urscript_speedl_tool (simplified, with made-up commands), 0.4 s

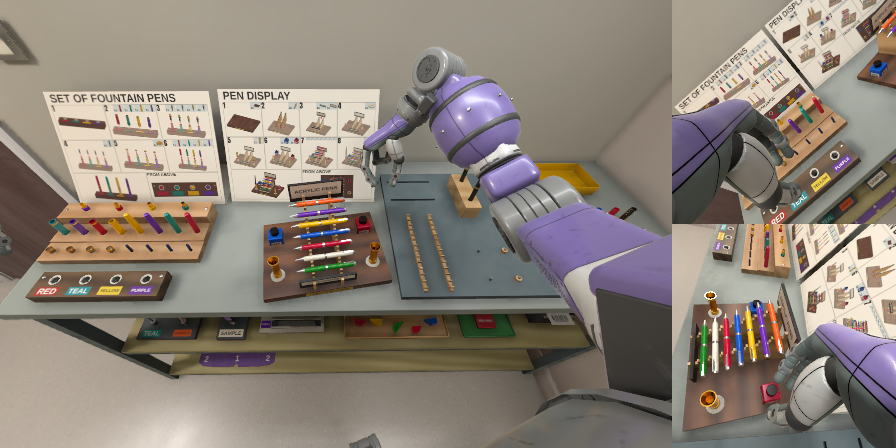R 105 395 457, 14 93 -35, -88 27 38, 25, tips 15 27 125, 24 67 125, 6 67 125, -10 40 66. L -501 323 206, 0 100 0, -16 0 -99, 28, tips 15 -25 124, 24 -68 125, 6 -68 125, -10 -40 66. Base. Head -21 50. Camera 590, 0 77 64, 100 0 0

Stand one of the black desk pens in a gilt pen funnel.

right: speedl(in_tool([-0.078, -0.115, 0.001, -0.50, 0.53, 1.07]), a=5)
right: rq_move(190)
right: set_thumb([0.000, 0.000, 0.000])
right: set_index([0.000, 0.000, 0.000])
right: set_middle([0.000, 0.000, 0.000])
right: set_ring([0.000, 0.000, 0.000])
left: speedl(in_tool([0.000, 0.000, 0.000, 0.00, 0.00, 0.00]), a=5)
left: rq_move(180)
left: set_thumb([0.000, 0.000, 0.000])
left: set_index([0.000, 0.000, 0.000])
left: set_middle([0.000, 0.000, 0.000])
left: set_ring([0.000, 0.000, 0.000])
set_base([0.000, 0.000, 0.000])
set_head([0.00, 0.00])
